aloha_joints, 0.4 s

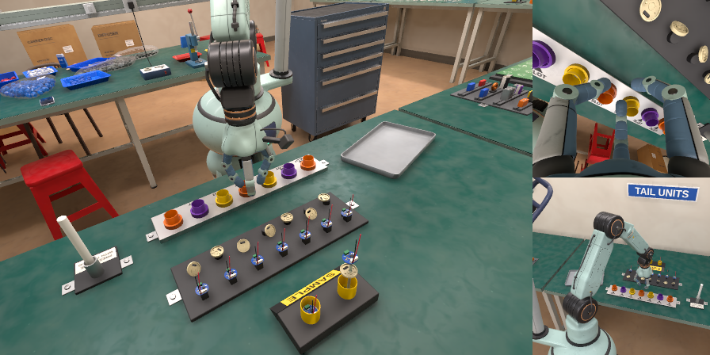R joints 28 23 111 7 37 52, 380 -220 64, 0 -1 -100, 7 -100 1, 33, tips 0 -25 146, 21 12 146, -21 12 146. Torso joints 227. Base. Camera 853 -441 439, -72 40 -57, 54 84 -9
[0.497, 0.404, 1.939, 0.126, 0.645, 0.913, 0.23, 0.000, -0.025, 0.146, 0.021, 0.012, 0.146, -0.021, 0.012, 0.146, 0.227, 0.000, 0.000, 0.000]

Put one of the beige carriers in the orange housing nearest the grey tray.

[0.288, 0.454, 1.817, 0.084, 0.705, 0.908, 0.24, 0.000, -0.025, 0.147, 0.022, 0.013, 0.147, -0.022, 0.013, 0.147, 0.227, 0.000, 0.000, 0.000]
